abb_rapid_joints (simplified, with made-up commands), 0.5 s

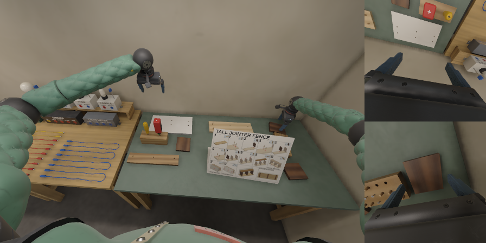R joints 69 46 -98 40 99 -63 -80, 892 -706 65, 0 0 -100, 95 -31 0, 108. L joints 69 47 -68 109 -115 92 -124, 802 217 394, 26 0 -97, 0 100 0, 110. Torso joints 900. Base. Camera 146 3 858, 67 5 -74, 7 -100 0
T_ROB_R: MoveAbsJ [68.7,46.4,-98.1,39.9,99.0,-63.2,-79.6], v10, fine, tool0;
T_ROB_R: g_MoveTo 108.5;
T_ROB_L: MoveAbsJ [68.9,47.2,-68.0,108.9,-114.6,91.9,-123.6], v10, fine, tool0;
T_ROB_L: g_MoveTo 110.0;
Set_torso [899.7];
Set_base [0.0,0.0,0.0];

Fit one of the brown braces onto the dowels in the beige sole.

T_ROB_R: MoveAbsJ [65.0,42.5,-95.8,32.4,99.9,-61.7,-83.9], v100, fine, tool0;
T_ROB_R: g_MoveTo 105.5;
